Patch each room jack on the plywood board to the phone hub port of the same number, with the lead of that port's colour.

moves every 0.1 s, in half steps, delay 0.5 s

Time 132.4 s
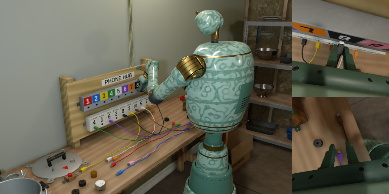C518 R587681706536588530565500424026e596587738 L485644703460586532563501577014e510627621

hold
hold
L492502504
L501502498
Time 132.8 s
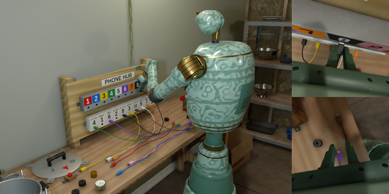C518 R587681706536588530565500424026e596587738 L484644704460586531563501577014e510626621

L502502497
hold
hold
hold
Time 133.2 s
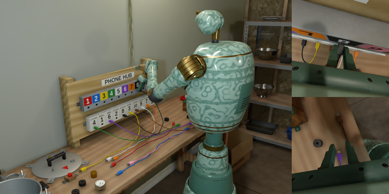C518 R587681706536588530564500424026e596587738 L484644704460586531564501577014e510626621

hold
L502500497500498500512
hold
hold
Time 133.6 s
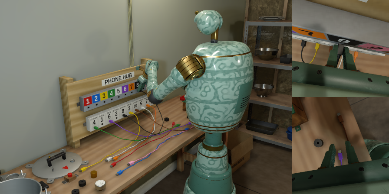C518 R587681707536588530564500424026e596587738 L484644704459585533564501577014e510628620

hold
L500500500e481488495
Le459474488
Le447462486
Le444456486
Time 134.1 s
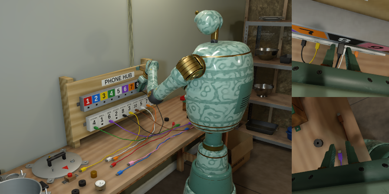C518 R587681707536588530564500424026e596587738 L484644704459585532563501577026e510628620

L501500498e446452488
Le451448491
L502498497e459448493
L506488492e474464494
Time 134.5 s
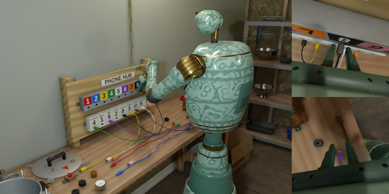C518 R587681707536588530564500424026e596587738 L484644704458585532563501578026e503623618

L514476483
L523462465498496496500
L525456440493488492500e479484481
L512472405490476484500e464474461
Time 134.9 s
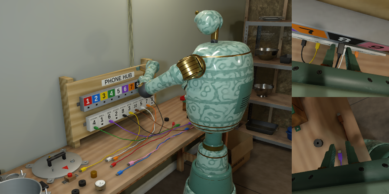C518 R587681707536588530564500424026e596587738 L484644704458585532563501578026e493613616

L496492379486464479500e452470439
L487504365486458473500
L487508362487456472500
L483516364488454473500e463478402
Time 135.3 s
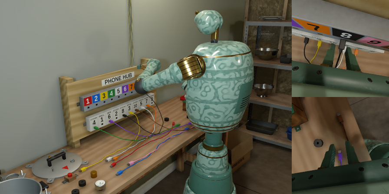C518 R587681707536588530564500424026e596587738 L487639698459586531561501579026e489609613

L477526369490454477500e477496394
L468542377495454483500e489510389
L463554383497454488500e501516386
L456564391498456493500e512520392
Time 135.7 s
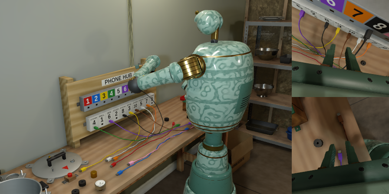C518 R587681707536588530564500424026e596587738 L487637673468594514540500592026e479603597

L453570399498456499500e520520398
L452574400499456502500
L450572399498458506500
L450572399497458510500
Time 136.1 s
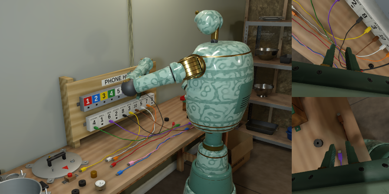C518 R587681707536588530564500424026e596587738 L481644646479598502507500600026e476604573

L452574400496458512500
L450574402493458515500
L451574405492458517500
L454578407488458518500
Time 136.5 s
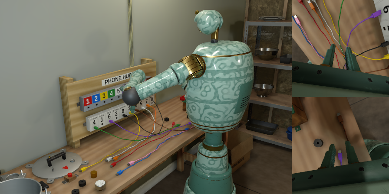C518 R587681707536588530564500424026e596587738 L471659624481598495475501597026e481607553

L459578416485460519500
L469570437483468518500
L478558457486476514500
L488540473488484511500
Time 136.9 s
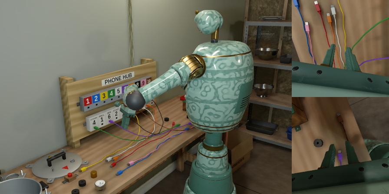C518 R587681707536588530564500424026e596587738 L461675603476596484446501584026e486607541

L494524488494490508500
L498510496
hold
hold
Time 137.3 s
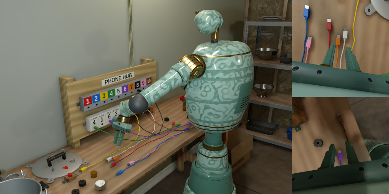C518 R587681707536588530564500424026e596587738 L452691587471590466425501567026e488613542

L502500501500500500494
L503510505500498500500
L505522509
L508534512497498500500
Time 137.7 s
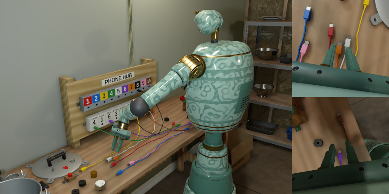C518 R587681707536588530564500424026e596587738 L451696584469587461421500562026e489615544

L508540509497496500500
L503540505
L500534500
L495518491
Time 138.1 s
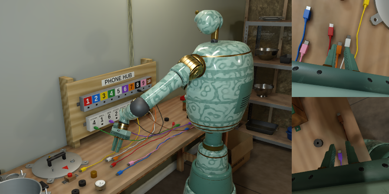C518 R587681707536588530564500424026e596587738 L451697585470587461421500561020e489617546

L492506488
L493500489
L498500496
hold
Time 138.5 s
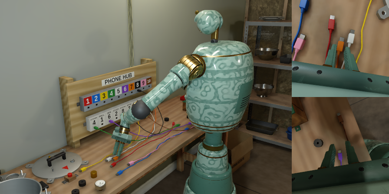C518 R587681707536588530565500424026e596587738 L452706586471586459419501559020e491622550

hold
L500498500502500501480
hold
L501500498500500500500
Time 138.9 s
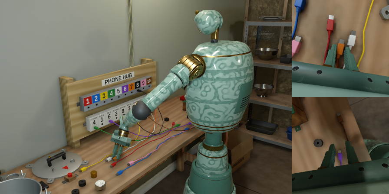C518 R587681707536588530564500424026e596587738 L451708584470586459420501559020e491622550

hold
L502500501
hold
hold
hold
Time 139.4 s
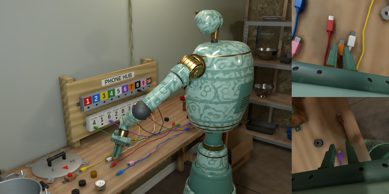C518 R587681707536588530564500424026e596587738 L451708584470586460420500559014e491622549

L500486500500502500500
L502470501500506500500
L503444505500512500500
L508424516500518500500
L519412541500530500500
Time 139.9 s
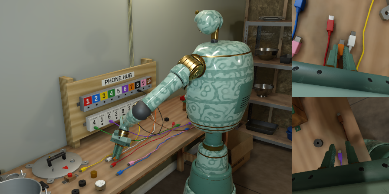C518 R587681707536588530564500424026e596587738 L451708584470586459420500559014e491622550

L530410568497538500500
L540416588497544500500
L544422599499546502500e482498532
L547426601500548500500
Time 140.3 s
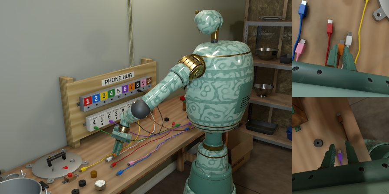C518 R587681707536588530564500424026e596587738 L452697586467586463425500566014e490617545

L549426603500548500500
L547426601499548502500
L547426604499546502500
L547426604500546500500
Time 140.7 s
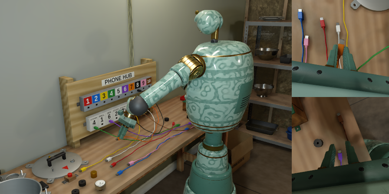C518 R587681707536588530564500424026e596587738 L460679603456586474449500586014e487614547

L547426604500548500500
L549426603499548502500
L549428603500548503500
L544434609502550501500
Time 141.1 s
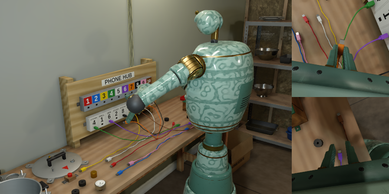C518 R587681707536588530564500424026e596587738 L470663625449586490482500598014e483616559

L534446614500550500500
L518472622500550500500
L501496624503548500500
L487514612504540501500
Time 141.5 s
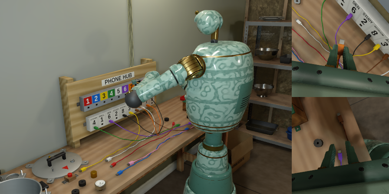C518 R587681707536588530564500424026e596587738 L480647647448585508517501598014e481614577

L479516591503530502500
L475512560502520501500
L478506534
L487502513503502500500
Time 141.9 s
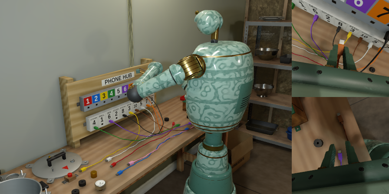C518 R587681707536588530564500424026e596587738 L484641673455585526551501586014e484615594

hold
L497500498
hold
hold
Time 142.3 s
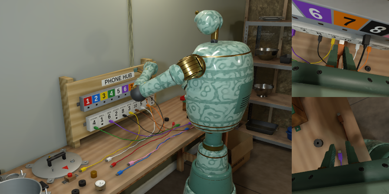C518 R587681707536588530565500424026e596587738 L480643687459585533564501577014e487616601

L495500503
L491500508
L490500510
L490500510502498501500
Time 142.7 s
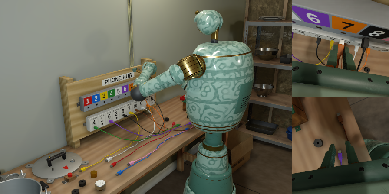C518 R587681707536588530564500424026e596587738 L479643687459585534564500577014e486616600

L489502507
L491504508
L491502508
L491500508
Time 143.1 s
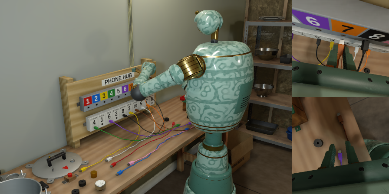C518 R587681707536588530564500424026e596587738 L477644689459585534564500577014e487615601

L487500510
L483500512
L480500512
L479500514
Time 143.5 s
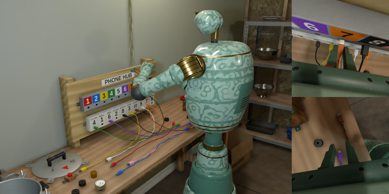C518 R587681707536588530564500424026e596587738 L475644691458584534564500577014e487615602

L476500517
L473500517
L473500517
hold
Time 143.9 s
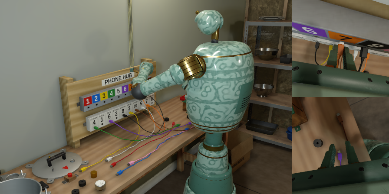C518 R587681706536588530565500424026e596587738 L474644692460585534564500577014e487614604

hold
L489502504
L498502499
L500502497
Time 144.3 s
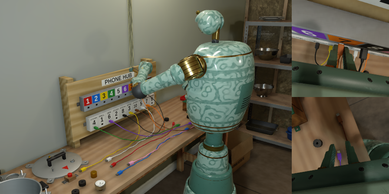C518 R587681706536588530565500424026e596587738 L473644692460586533564500577014e487614605

L500500497
hold
hold
R499506494500498500500 L500500497500498500512
